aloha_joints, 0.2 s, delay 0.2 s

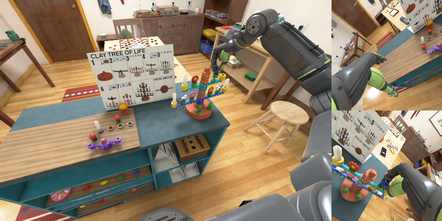R joints 88 65 -65 83 79 -76 9, 560 -415 242, 1 -2 -100, 99 13 1, 4, tips 15 35 124, 24 55 125, 7 54 125, -10 43 56, -22 42 51. L joints 115 93 -84 122 87 -84 29, 376 397 265, 1 0 -100, -100 0 -1, 96, tips 15 12 123, 21 -106 124, 4 -106 125, -13 -107 122, -28 -104 102. Torso joints 341. Base. Camera 98 -24 532, 67 -21 -71, -30 -95 0
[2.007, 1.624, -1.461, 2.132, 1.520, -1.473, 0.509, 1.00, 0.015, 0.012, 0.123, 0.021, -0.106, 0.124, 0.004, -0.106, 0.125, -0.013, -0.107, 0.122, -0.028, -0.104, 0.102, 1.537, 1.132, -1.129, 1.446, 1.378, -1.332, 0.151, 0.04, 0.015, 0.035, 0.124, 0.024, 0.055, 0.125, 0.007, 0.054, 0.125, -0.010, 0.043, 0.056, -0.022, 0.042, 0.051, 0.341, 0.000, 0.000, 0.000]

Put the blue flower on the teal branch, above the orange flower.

[2.007, 1.624, -1.461, 2.132, 1.520, -1.473, 0.509, 1.00, 0.015, 0.012, 0.123, 0.021, -0.106, 0.124, 0.004, -0.106, 0.125, -0.013, -0.107, 0.122, -0.028, -0.104, 0.102, 1.527, 1.133, -1.128, 1.452, 1.379, -1.315, 0.124, 0.00, 0.017, 0.049, 0.119, 0.022, 0.049, 0.123, 0.006, 0.046, 0.121, -0.010, 0.044, 0.055, -0.021, 0.042, 0.051, 0.341, 0.000, 0.000, 0.000]
